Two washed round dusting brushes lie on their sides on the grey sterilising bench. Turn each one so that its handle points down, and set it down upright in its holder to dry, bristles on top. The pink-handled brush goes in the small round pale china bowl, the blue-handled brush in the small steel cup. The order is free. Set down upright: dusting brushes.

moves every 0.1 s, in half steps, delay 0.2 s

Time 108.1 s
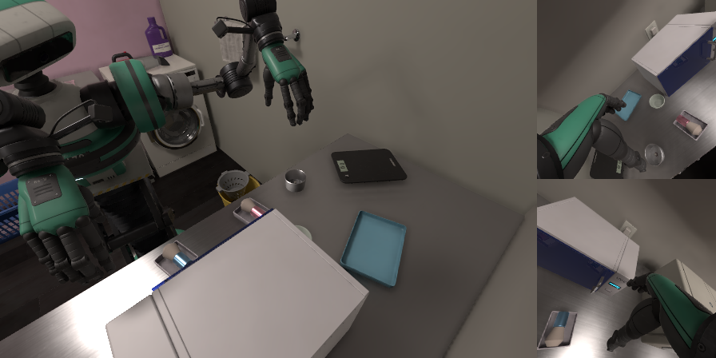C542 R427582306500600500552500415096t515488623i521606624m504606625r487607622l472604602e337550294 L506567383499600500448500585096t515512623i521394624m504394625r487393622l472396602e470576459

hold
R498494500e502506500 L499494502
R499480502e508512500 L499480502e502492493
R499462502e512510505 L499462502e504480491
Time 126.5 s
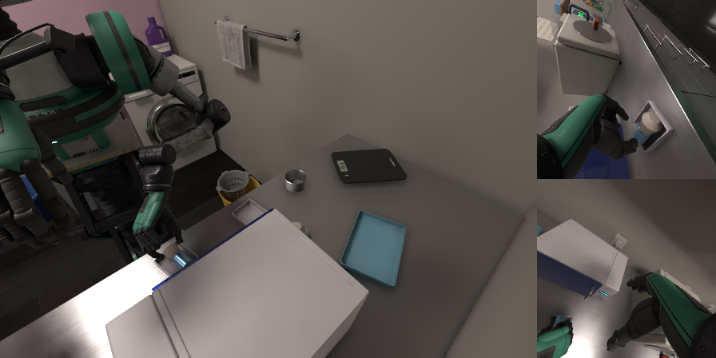C542 R427557306499600500552500415096t515488623i521606624m504606625r487607622l472604602e343548301 L434625328543584468560500580023t514480624i515427626m506457574r490460566l478461559e448599442

hold
L500504500
L500512500
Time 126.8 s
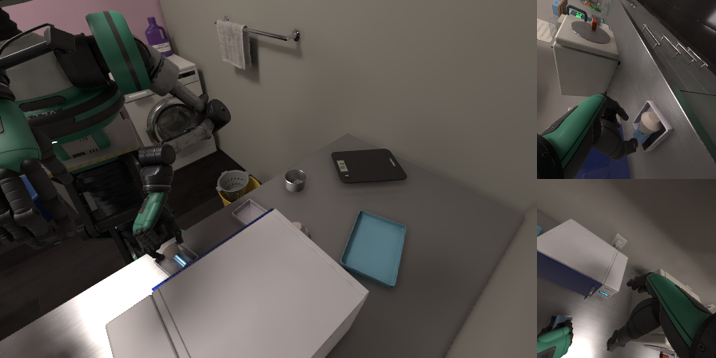C542 R427557306499600500552500415096t515488623i521606624m504606625r487607622l472604602e343548301 L435625328543584468560500580023t514480624i515427626m506457574r490460566l478461559e448599442

L500524502
L500534502
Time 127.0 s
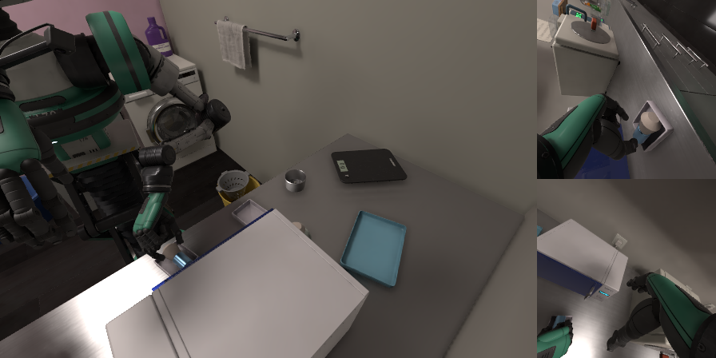C542 R427557306499600500552500415096t515488623i521606624m504606625r487607622l472604602e343548301 L435626328543584468559500580023t514480624i515427626m506457574r490460566l478461559e448599442

L500536502
L500532500
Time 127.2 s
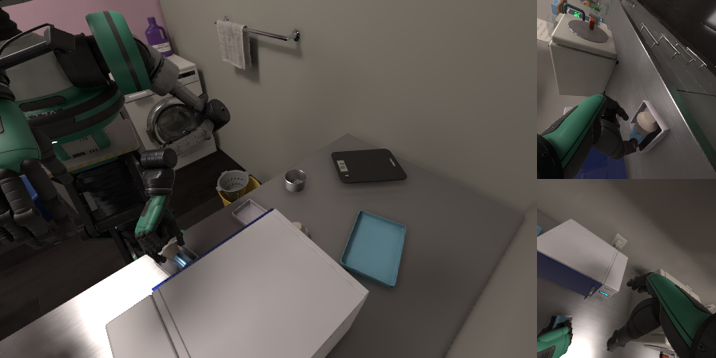C542 R427557306499600500552500415096t515488623i521606624m504606625r487607622l472604602e343548301 L435630328543585468559500580023t514480624i515427626m506457574r490460566l478461559e447600443

L500524500
L500516500
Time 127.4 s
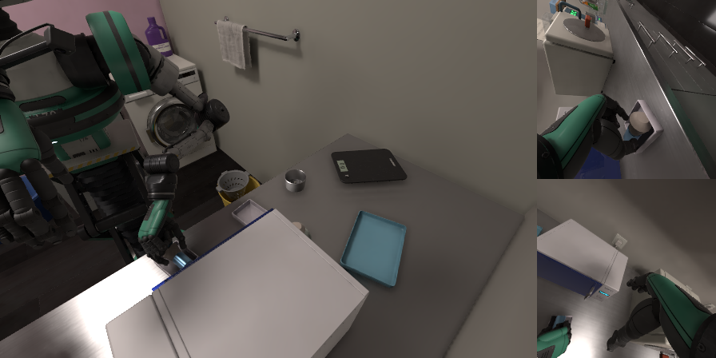C542 R427557306499600500552500415096t515488623i521606624m504606625r487607622l472604602e343548301 L435633328543584468559500580023t514480624i515427626m506457574r490460566l478461559e446600443

hold
L500502500
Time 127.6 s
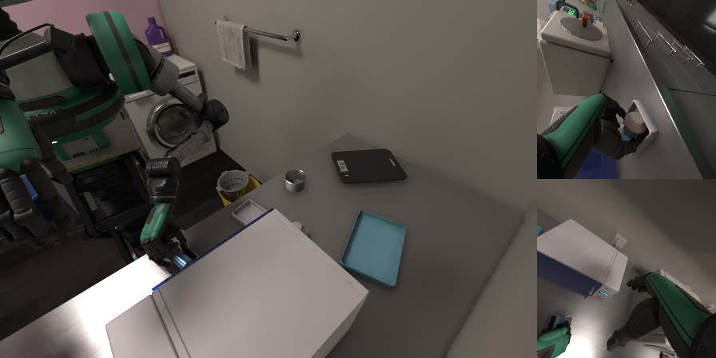C542 R427557306499600500552500415096t515488623i521606624m504606625r487607622l472604602e343548301 L435635328543584468559500580023t514480624i515427626m506457574r490460566l478461559e446600444

hold
hold
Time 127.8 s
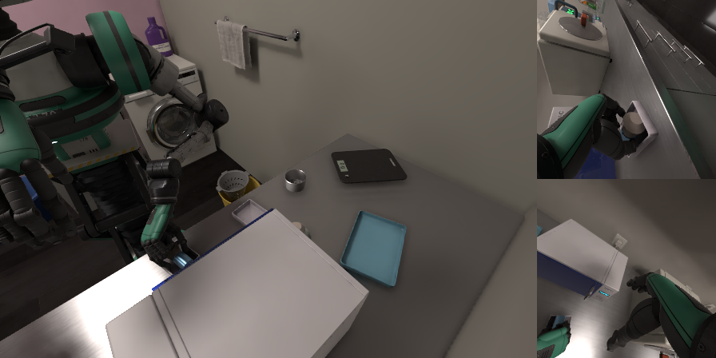C542 R427557306499600500552500415096t515488623i521606624m504606625r487607622l472604602e343548301 L435635328543584468559500580023t514480624i515427626m506457574r490460566l478461559e446600444

Lt501495501i500506500
Lt500490501i500511500
Lt501496499i501505499
Lt501488497i502512497m500500498r500500498l501500498
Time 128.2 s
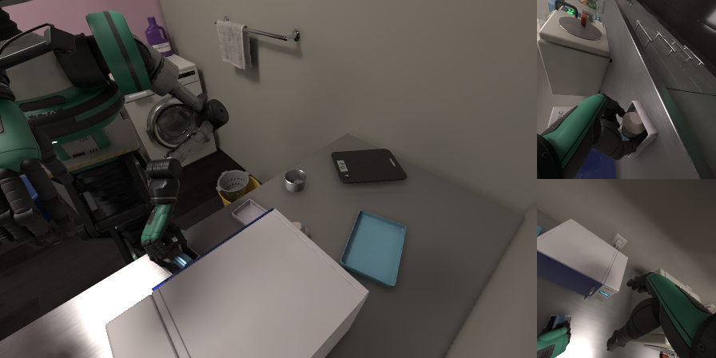C542 R427557306499600500552500415096t515488623i521606624m504606625r487607622l472604602e343548301 L435635328543584468559500580019t515477625i515430626m506457574r490460566l478461559e446600444

Lt502481494i503519494m500500497r500500497
Lt501480494i502519494m500500497r500500497l501499497
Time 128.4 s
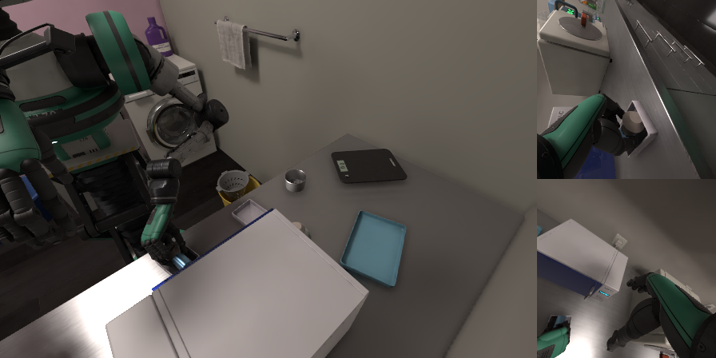C542 R427557306499600500552500415096t515488623i521606624m504606625r487607622l472604602e343548301 L435635328543584468559500580016t515475624i515432625m506457574r490460566l478461559e446600444

L500496500t502480494m500500497r500500497
L500490500t502483496i502516496m500500497r500500497l501500498
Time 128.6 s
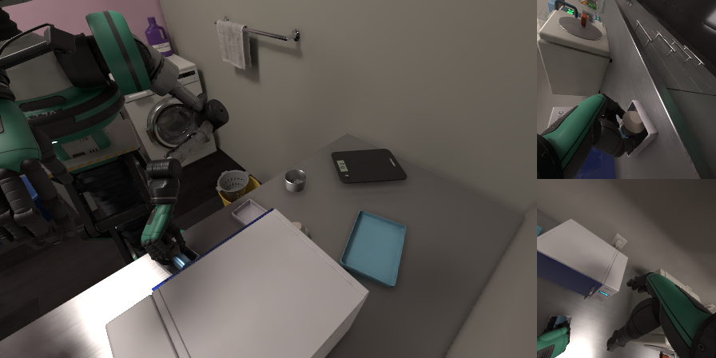C542 R427557306499600500552500415096t515488623i521606624m504606625r487607622l472604602e343548301 L435636328543584468559500580014t515474624i516434625m507457572r490460564l479461558e446600444

L500480500t501490498i501510498m500500497r500500497l500500498
L500468502t501492498i501508498m500500497r500500497l500500498
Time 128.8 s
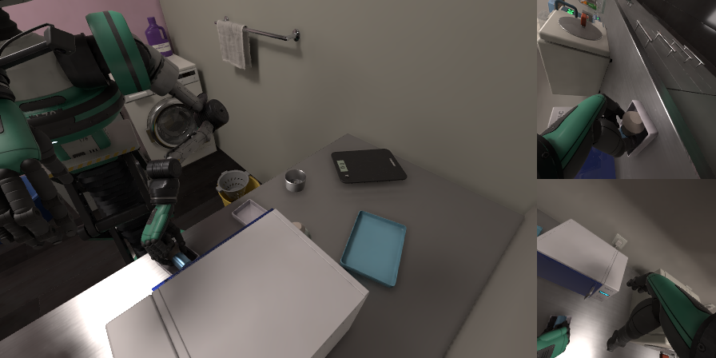C542 R427557306499600500552500415096t515488623i521606624m504606625r487607622l472604602e343548301 L435635328543584468559500580014t515474624i515434625m507457570r490460562l479460556e446600444

L508458508499500502500m500500497l500500498
L520452516499498504500m500500497r500499497l500499498
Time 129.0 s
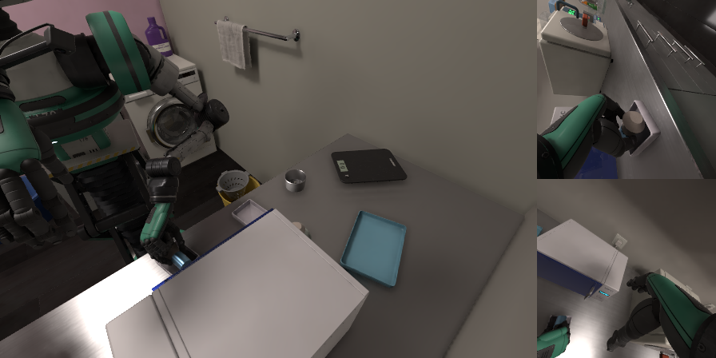C542 R427557306499600500552500415096t515488623i521606624m504606625r487607622l472604602e343548301 L435632328543584468559500580014t515474624i515433625m507457568r490460560l479460554e447600443

L533456527499492511500m500500497l500499498
L546464536499484519500e515468544
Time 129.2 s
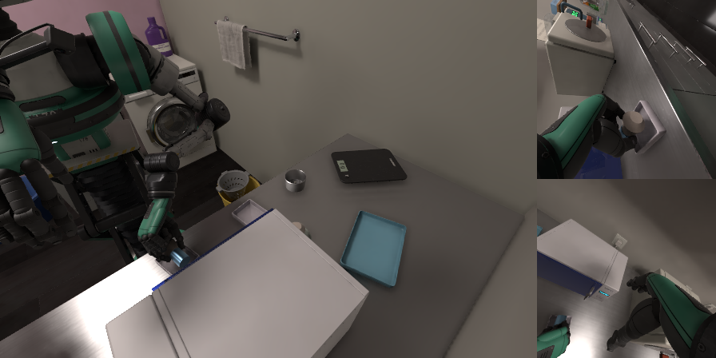C542 R427557306499600500552500415096t515488623i521606624m504606625r487607622l472604602e343548301 L436628329542585468559501580015t515475624i515433625m507457566r490460559l479460553e449597445

L553472540496480526500t501490498i502509498m500499498r499499499l500499499e509466553
L555478540495478530500t501488497i502511497
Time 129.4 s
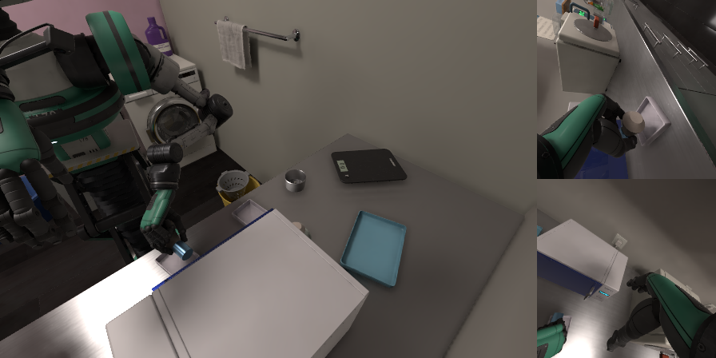C542 R427557306499600500552500415096t515488623i521606624m504606625r487607622l472604602e343548301 L440624332539586469556504583015t515475624i515433625m507457564r490459557l479459552e451594449

L556482542497476530500t501486497i502513497m500499499r500499499l500499499
L556484542497476530500t501484496i502515496r500499499
